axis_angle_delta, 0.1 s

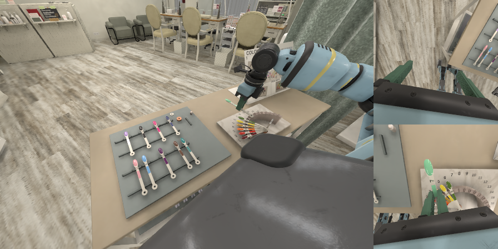R 401 -503 134, 8 1 -100, 9 -100 0, 9. L 423 287 301, 0 0 -100, 0 -100 0, 110. Base. Head -37 47. Camera 198 -48 485, 54 -41 -73, -61 -79 0

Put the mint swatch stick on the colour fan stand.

right position: -2.5 -4.5 -0.2; rotation: 0.00 0.00 1.00 1.5; gripper: 0.0
left position: 0.0 0.0 0.0
base: 0.0 0.0 0.0
